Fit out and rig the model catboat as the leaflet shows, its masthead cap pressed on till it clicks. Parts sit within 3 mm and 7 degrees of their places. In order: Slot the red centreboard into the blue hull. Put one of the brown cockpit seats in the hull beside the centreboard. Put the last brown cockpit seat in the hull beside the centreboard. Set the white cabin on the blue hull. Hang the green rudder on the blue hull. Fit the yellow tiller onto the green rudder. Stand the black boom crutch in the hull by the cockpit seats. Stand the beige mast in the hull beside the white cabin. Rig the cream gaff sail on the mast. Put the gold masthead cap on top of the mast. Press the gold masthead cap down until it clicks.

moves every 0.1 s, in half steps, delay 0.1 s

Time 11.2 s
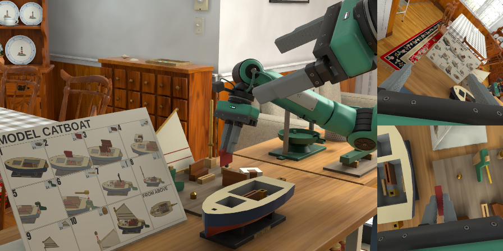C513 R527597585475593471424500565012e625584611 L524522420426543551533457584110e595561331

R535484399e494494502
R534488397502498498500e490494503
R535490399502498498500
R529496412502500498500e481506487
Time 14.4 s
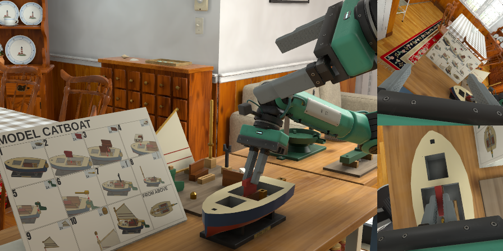C513 R537605551472590466424500565012e630587610 L524522420426543551533457584110e595561331

R504526502
R504528502
R502520502500500500515
R502510500
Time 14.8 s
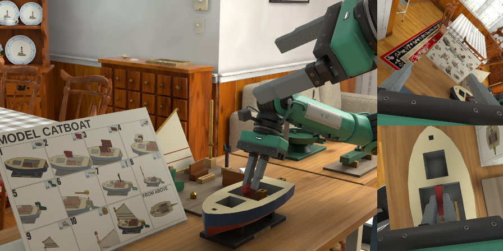C513 R537609551471590466424500565012e632588610 L525522420426543551533457584110e595561331

R502502500
hold
R504496502
R506480506
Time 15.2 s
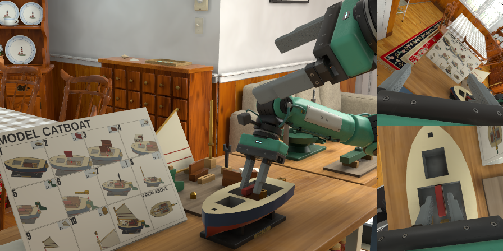C513 R537611551472590466424501565027e632588609 L524522420426543551533457584110e595561331

R511462513
R512446525502500500500e497482516
R511442539504498498500
R501454564504496496500
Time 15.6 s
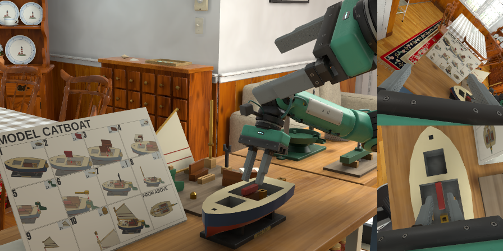C513 R538604554472590466424500565027e632586612 L524522420426543551533457584110e595561331

R490470585506496496500
R479490600508496493500
R474502604508496493500
R468512605508494493500e485478511
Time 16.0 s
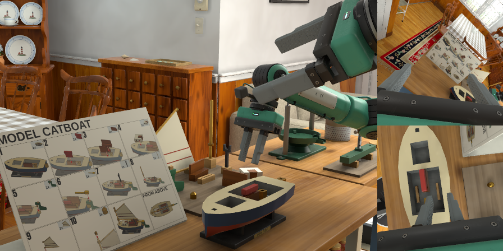C513 R537597570476592469422500562027e632578618 L525522420426543551533457584110e595561331

R466514607510494493500e479482508
R466516605510494493500e470480504
R466516603510494493500e468480504
R463516601512494493500
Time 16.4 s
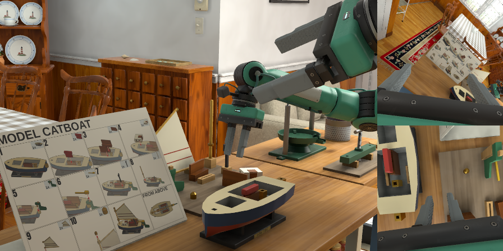C513 R528601595483595474419502558027e626572620 L524522420426543551533457584110e595561331

R461516601512496495500
R462514603510496495500
R461514601510496495500
R461512601510494495500
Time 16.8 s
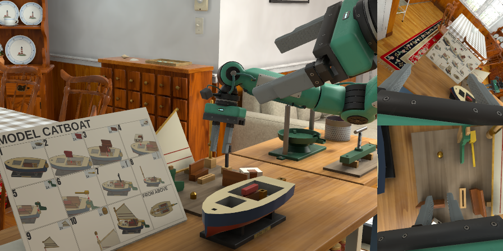C513 R521604614488597479417502556027e619568621 L524522420426543551533457584110e595561331

R461510599510496495500
R466508585508496497500
R471508568508498497500
R481514542
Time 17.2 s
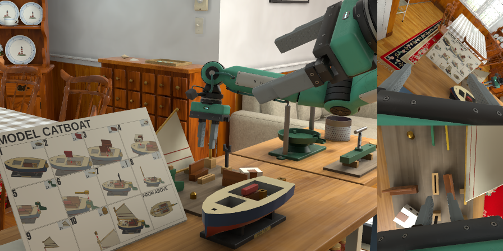C513 R513607635492598483415502553027e607561619 L524522420426543551533457584110e595561331

R490516521504500500500
R496512506
hold
hold
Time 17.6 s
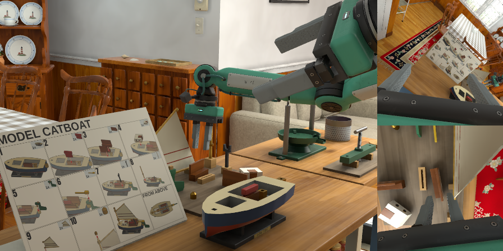C513 R510610641493599485415502553027e602559617 L525522420426543551533457584110e595561331

R502498500
R502502500
R500522496
R498544494502498502500
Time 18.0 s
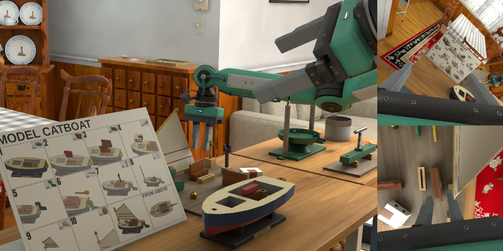C513 R510611641493599486415501553027e602559617 L525522420426543551533457584110e595561331

R497552492
R500544494e489520481
R500526496
R502514498
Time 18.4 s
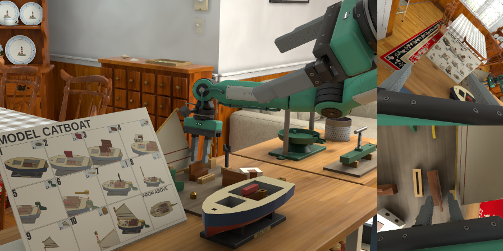C513 R509621640492599486414501552027e601564613 L524522420426543551533457584110e595561331

hold
hold
R502496498500500500473
hold
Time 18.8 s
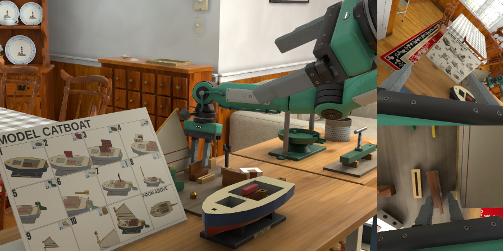C513 R509622639492599486414500552026e601564613 L525522420426543551533457584110e595562331

hold
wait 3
R502498500
R502496500
R502480498
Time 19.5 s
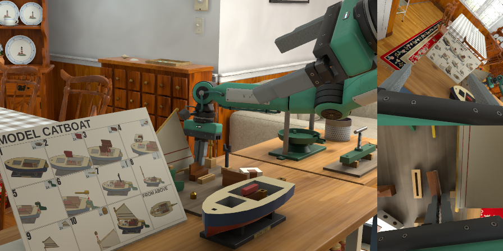C513 R509622639492599486414501552005e601564613 L525522420426543551533457584110e595562331

R504462496500502500500
R507442485
R512432471500502500500
R520432446500504500500
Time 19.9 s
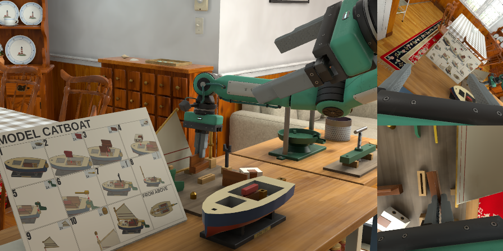C513 R510612636492599487415500553005e604562616 L524522420426543551533457584110e595562331

R529444426498506500500
R535458411498506500500
R539470407498506500500e536524505
R539480403498506500500e530528500
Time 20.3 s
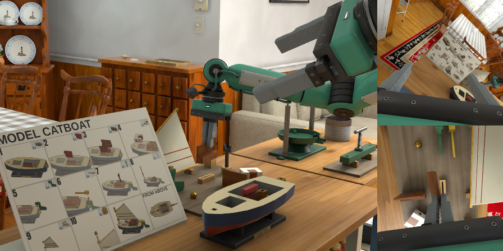C513 R515603622491599487417500556005e611564619 L525522420426543551533457584110e595562331

R539484401498506500500
R539488403498506500500
R541490403500506498500
R543492403500506498500
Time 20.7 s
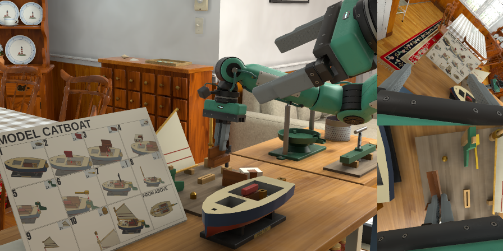C513 R523600602490599488420500560005e618569619 L525522420426543551533457584110e595561331

R541492403498506500500e510512495
R541492403498506500500e508504501
R543494405
R540496415498504500500
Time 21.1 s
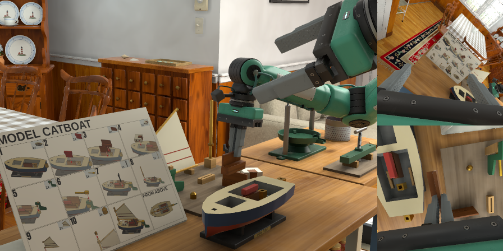C513 R532598582490599488423500563005e620571619 L525522420426543551533457584110e595561331

R533498427e496506494
R524504448e494492502
R516510469e496492502
R509508485e498498500
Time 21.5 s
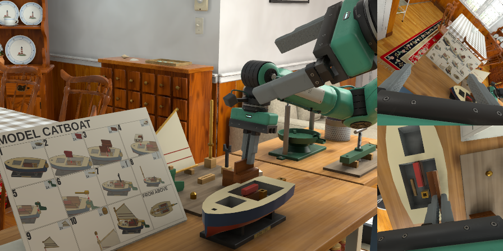C513 R538599568490599488423500564005e620571619 L525522420426543551533457584110e595561331

R504502496500502500500
hold
R502498500500500500500
R502502500
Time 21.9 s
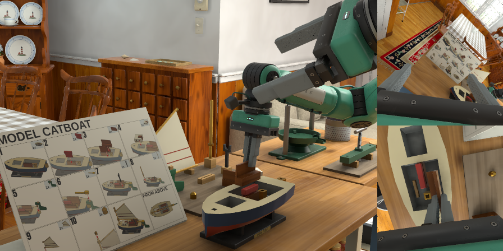C513 R538600567490599488424500565005e620571619 L525522420426543551533457584110e595561331

R502516502
R502528502
R502534502
R500530502500500500500
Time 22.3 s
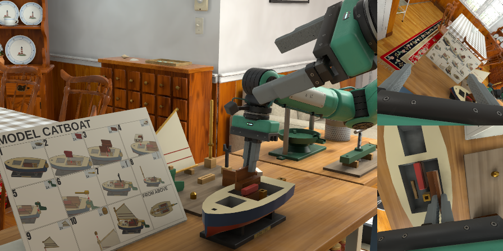C513 R538605567490599488424500565005e622573619 L525522420426543551533457584110e595561331

R500520502
R500512502
R500512500
R502512500
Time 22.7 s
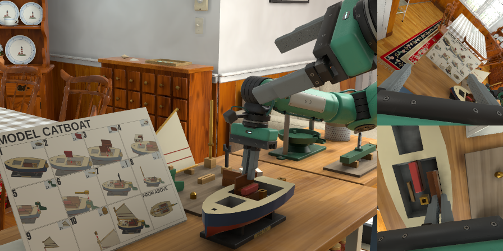C513 R538609567490599488424500565005e623574618 L525522420426543551533457584110e595561331

R502508500
R502502502
hold
hold
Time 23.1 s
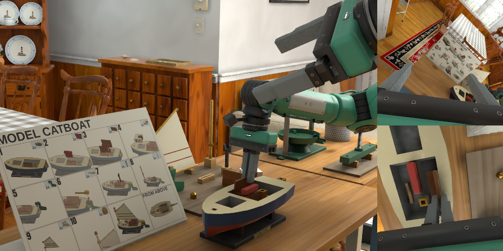C513 R538610567490599488424500565005e623574618 L525522420426543551533457584110e595561331

hold
R502502500
R502506500500500500515
R502506500
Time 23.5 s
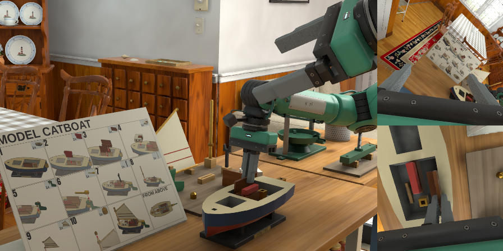C513 R538610567490599488424500565005e623574618 L525522420426543551533457584110e595561331

hold
hold
R504496500
R504480502
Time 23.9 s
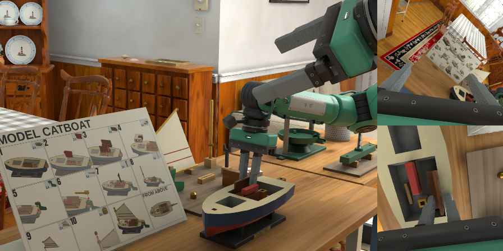C513 R538611567490599488424500565020e623574618 L524522420426543551533457584110e595561331

R504464506500502500500
R505454512498512502500
R505456520496522502503
R504466530496530504500
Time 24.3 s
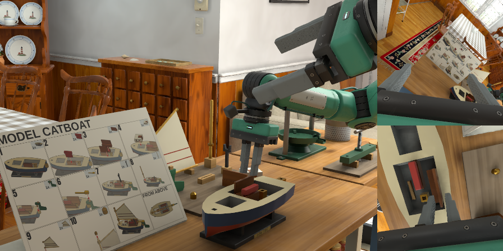C513 R538603570488599488429500571023e624571620 L524522420426543551533457584110e594561331

R503480536496534504500
R501490538496536506500
R501496538496538506503
R501498536496538506500e526504504
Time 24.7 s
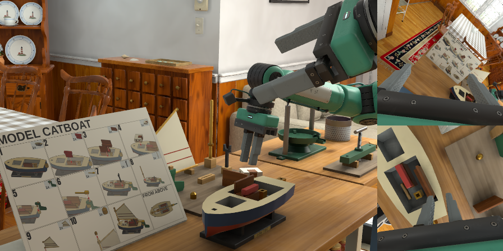C513 R538600576482598489447500585026e628570622 L525522420426543551533457584110e595561331

R503498536496536506500
R501500534498536506500
R501500536498536506500
R501502534498536506500
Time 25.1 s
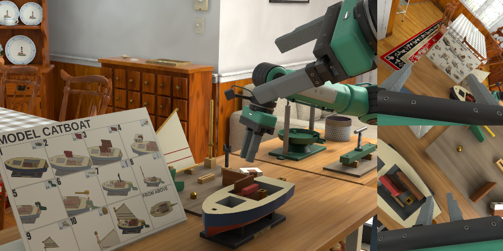C513 R538601585475597493475500597026e635570624 L525522420426543551533457584110e595561331

R501502534498536506503
R502504532498536506500
R501502534500536506500
R501504534500536506500
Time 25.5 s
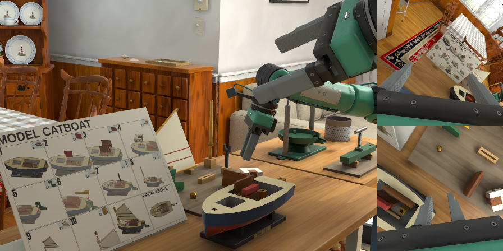C513 R538601591470595499498501600029e638570625 L525522420426543551533457584110e595561331

R501504536501538508500
R503506536503538508500
R503506536502536506500
R501506538502536506500
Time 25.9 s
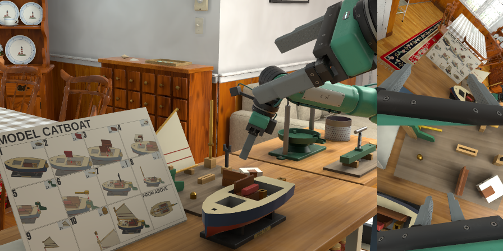C513 R538603600467594510528500596029e642570625 L525522420426543551533457584110e595561331

R501508538502536506500
R501512540502536506500
R501516540502536506500
R498522532502528504500
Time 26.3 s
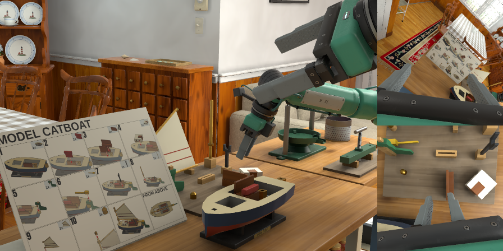C513 R538605607467592519549500587029e643572624 L525522420426543551533457584110e595561331

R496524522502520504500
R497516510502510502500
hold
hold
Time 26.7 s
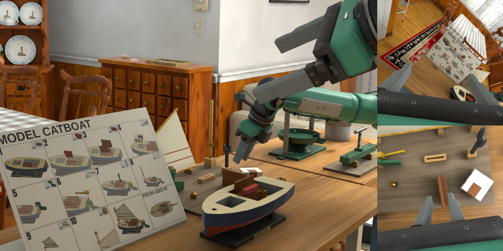C513 R537609611468591524560500580029e643574622 L524522420426543551533457584110e595561331

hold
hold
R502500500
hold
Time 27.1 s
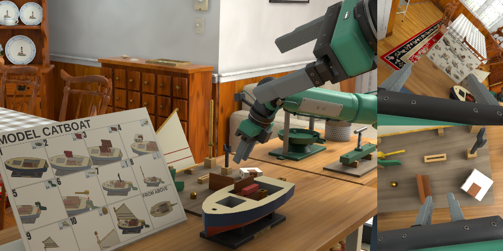C513 R537609611468591524560500580029e643574622 L525522420426543551533457584110e595561331

R500494498
R498484496
R489476489
R476478476
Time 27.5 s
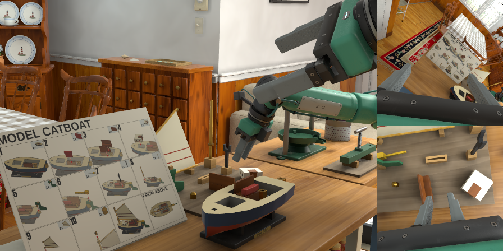C513 R536608611468591524560500580029e642574622 L525522420426543551533457584110e595561331

R467488466500498500500
R465502464
R470512470502498500500
R481520485e478522480
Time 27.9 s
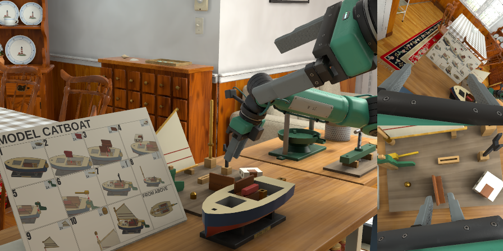C513 R529607604468591524559500581029e634577619 L524522420426543551533457584110e594561331

R492520497
R500512500
hold
hold
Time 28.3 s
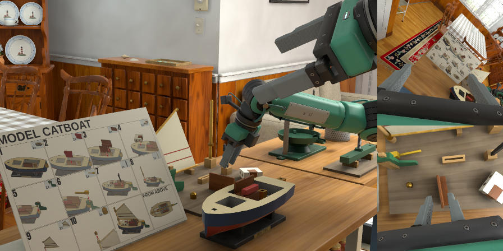C513 R527610603468591525558499581029e632580616 L525522420426543551533457584110e595561331

hold
R494522506
R489546511
R487552511
R489542509
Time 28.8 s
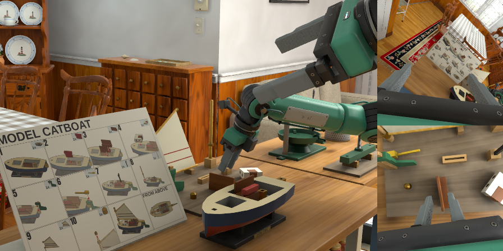C513 R526615604468591524559499581029e632581615 L525522420426543551533457584110e595561331

R494528504
R498512502
R500502500
hold
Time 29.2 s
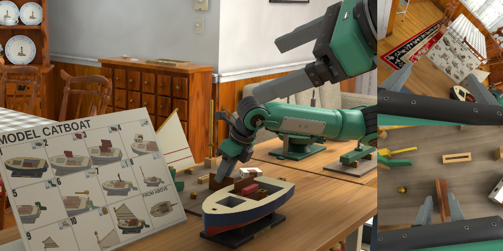C513 R524622605468591524558499581029e631583614 L525522420426543551533457584110e595561331

hold
R502498502498500500471
hold
hold
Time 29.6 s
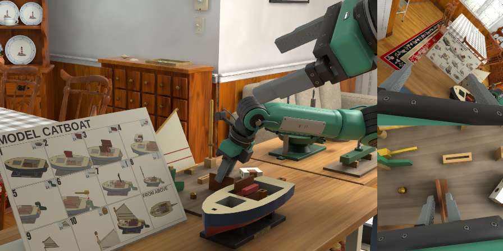C513 R524622605467592524558500581005e631583614 L525522420426543551533457584110e595561331

hold
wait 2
R504478498500494500500
R508458495500488500500
R517440487502478500500
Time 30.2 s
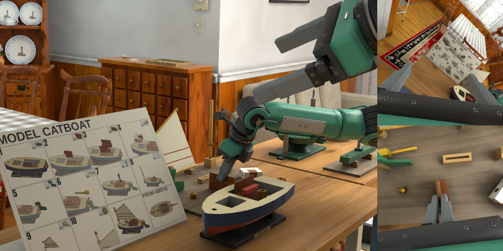C513 R524619605467592523556500583005e632581616 L524522420426543551533457584110e594561331

R528434474500470500500
R540438467500464500500
R545448463500462500500
R545458459500462500500
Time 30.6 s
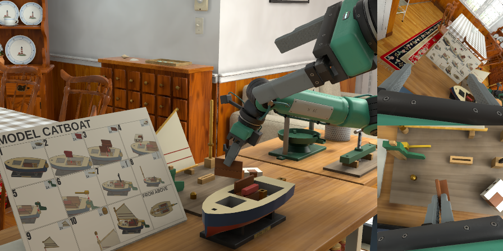C513 R530606600462591516536499593005e638574622 L525522420426543551533457584110e594561331

R545466457498460500500
R543468457498460500500
R543470457500460500500
R541474453500462500500
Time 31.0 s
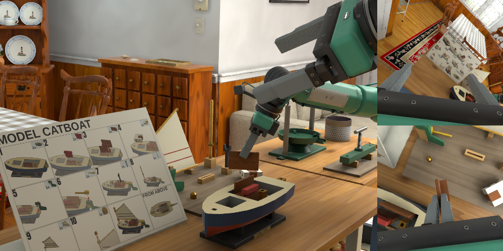C513 R539599591459591504509500600005e645567627 L525522420426543551533457584110e595561331

R540476451500462500500
R538476451500462500500
R538476449500460500500
R534478445498460500500
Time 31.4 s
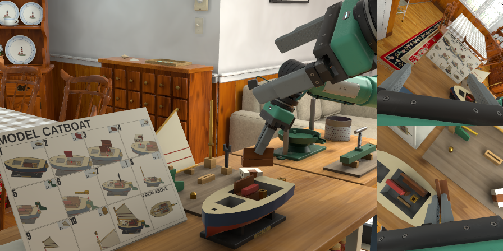C513 R547594580460591493481499598005e649562630 L525522420426543551533457584110e594561331

R532478443498460500500
R526480440500462500500
R521482434500462500500
R509488429500462500500
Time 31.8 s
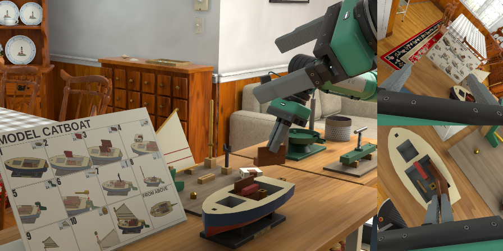C513 R552590570463591483457499590005e648561630 L525522420426543551533457584110e594561331

R499496430500462500500
R485516437498464500500
R478536451498466500500
R484544473500474500500
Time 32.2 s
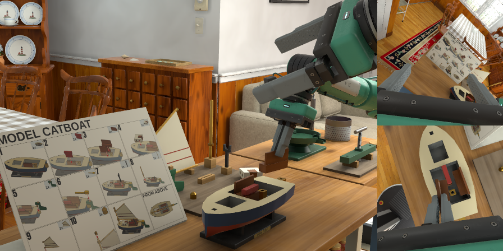C513 R552591556469591473434500575005e638567626 L524522420426543551533457584110e594561331

R495542488500484500500
R502526498500492500500
hold
hold
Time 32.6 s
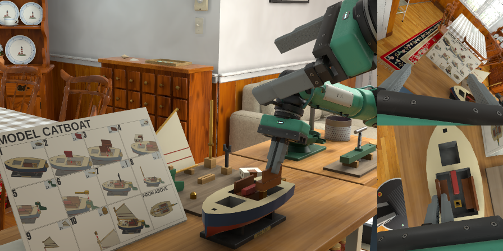C513 R549599552473591469424500565005e636572623 L525522420426543551533457584110e594561331

hold
R500514500
R500530502500500498500
R504534500
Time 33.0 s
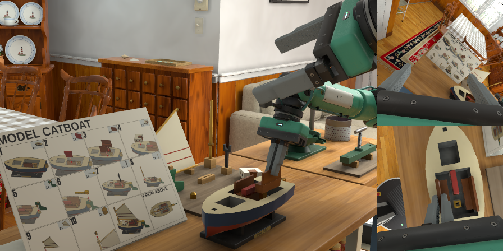C513 R549601552474591469424500565005e636572623 L525522420426543551533457584110e595561331

R506530500e509516491
R504522498
R502512498
R502510500
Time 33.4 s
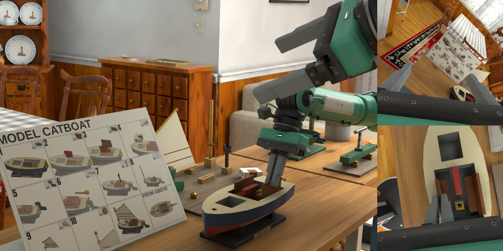C513 R549607552474591469424501565005e638575621 L525522420426543551533457584110e594561331

R502514500
hold
R504502500
hold
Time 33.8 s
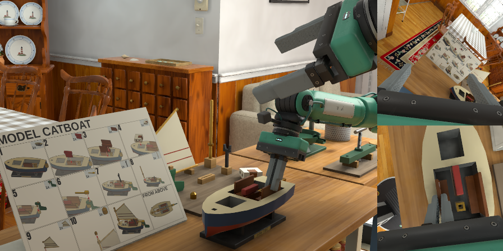C513 R550609552474591469424501565005e639575621 L525522420426543551533457584110e594561331

hold
R502502500
R502506500500500500515
R502506500
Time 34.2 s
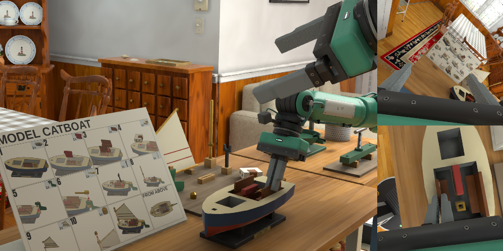C513 R550610552474591469424501565008e639575621 L525522420426543551533457584110e594561331

hold
hold
R502496502
R506480506
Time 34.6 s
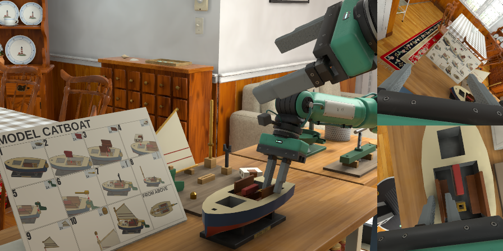C513 R550610552474591469424501565020e639576621 L525522420426543551533457584110e594561331

R509462511500502502500
R511450519500512502500
R512448527500526500515
R511460537500534500500
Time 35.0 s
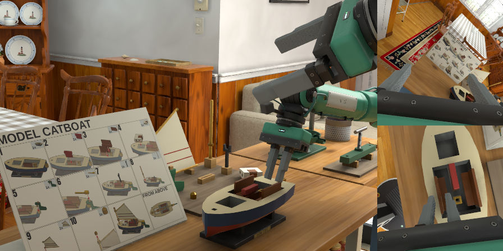C513 R551601555471591471430500571023e641571624 L525522420426543551533457584110e594561331

R508476548500538500526
R504492552500538500500
R500500552500538500514
R500508548500538500500
